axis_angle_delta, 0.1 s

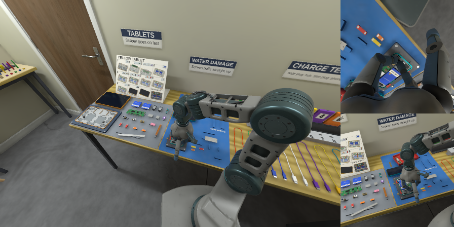R 383 94 41, 0 -1 -100, 32 95 -1, 1, tips 0 -10 157, 99 0 155, 0 9 158, -97 0 156. Base. Camera 21 161 633, 70 -2 -72, -3 -100 0

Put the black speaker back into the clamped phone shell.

position: 0.1 0.0 -0.3; gripper: 0.0; thumb: 0.0 1.0 -0.5; index: 0.0 0.0 0.0; middle: 0.0 -1.6 -1.0; ring: 0.0 0.0 0.0
base: 0.0 0.0 0.0
